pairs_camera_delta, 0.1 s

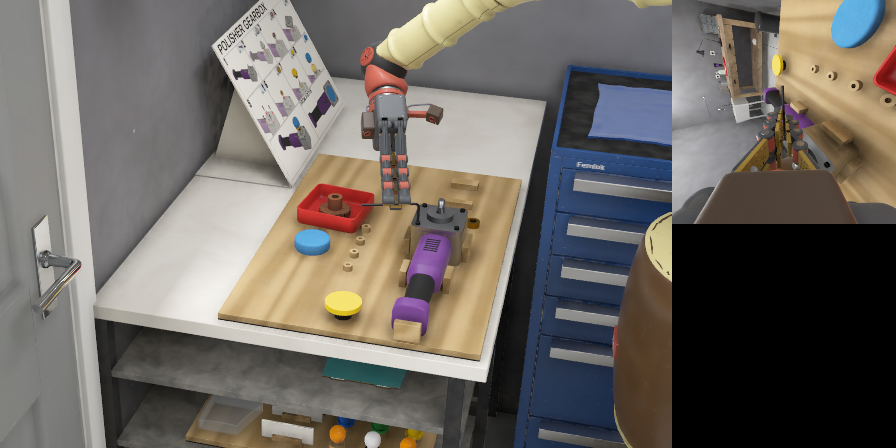R 97 -42 1815, 4 85 -52, -5 53 85, 3. Base. Camera 943, 2 -88 -48

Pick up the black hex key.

position x=+0 y=-2 z=+3 rotation rx=-0.2 ry=+4.9 rz=+2.5 grip=-3 | base forward=+0 left=+0 turn_left=+0.0
